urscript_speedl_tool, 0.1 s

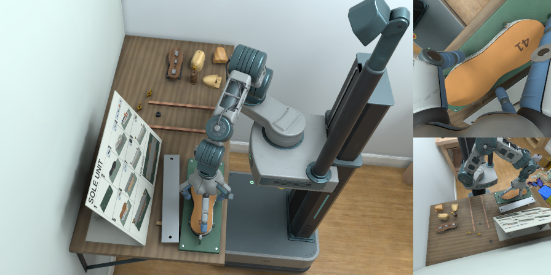R 80 1303 692, 0 100 0, -100 0 1, 89, tips 0 -54 158, 124 0 138, 0 54 158, -124 0 139. Base. Camera 1357, 5 81 58, 100 -7 0

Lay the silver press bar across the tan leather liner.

speedl(in_tool([-0.008, 0.050, -0.166, 0.00, 0.01, -0.05]), a=5)
rq_move(113)
set_thumb([0.000, 0.000, 0.000])
set_index([0.000, 0.000, 0.000])
set_middle([0.000, 0.000, 0.000])
set_ring([0.000, 0.000, 0.000])
set_base([0.000, 0.000, 0.00])
